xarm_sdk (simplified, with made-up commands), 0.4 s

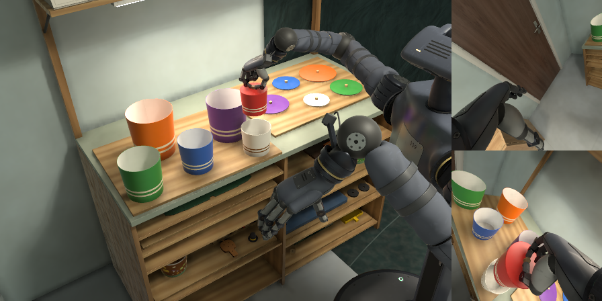R 478 -444 272, 2 -2 -100, 83 -56 3, 2, tips 18 34 106, 19 58 108, 7 45 63, -10 43 55, -22 42 51. L 528 325 402, -1 0 -100, -100 0 1, 96, tips 15 12 123, 21 -106 124, 4 -106 125, -13 -107 122, -28 -104 102. Base. Camera 700 958 1056, -6 -80 -59, -99 12 -6
right.set_servo_cartesian([477.6, -444.3, 272.1, 178.5, 0.5, 55.7])
right.set_gripper_position(21)
right.move_thumb(17.8, 34.1, 105.7)
right.move_index(18.5, 58.0, 107.6)
right.move_middle(6.6, 45.0, 63.1)
right.move_ring(-10.1, 42.9, 55.4)
right.move_little(-22.0, 41.9, 50.9)
left.set_servo_cartesian([527.6, 325.1, 401.5, 179.6, -0.2, -89.9])
left.set_gripper_position(850)
left.move_thumb(15.1, 12.0, 123.1)
left.move_index(21.1, -105.7, 124.2)
left.move_middle(4.0, -106.2, 125.3)
left.move_ring(-12.5, -106.9, 121.5)
left.move_little(-28.1, -104.4, 102.2)
base.move(0.0, 0.0, 0.0)

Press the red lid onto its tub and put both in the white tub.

right.set_servo_cartesian([471.9, -447.7, 273.6, 178.4, 0.1, 55.6])
right.set_gripper_position(0)
right.move_thumb(17.8, 37.0, 103.8)
right.move_index(18.8, 52.7, 105.6)
right.move_middle(6.6, 45.0, 63.0)
right.move_ring(-10.5, 42.4, 55.6)
right.move_little(-21.6, 41.9, 50.8)
left.set_servo_cartesian([521.0, 321.7, 405.6, 179.8, -0.1, -90.0])
base.move(-4.7, 0.0, -0.1)
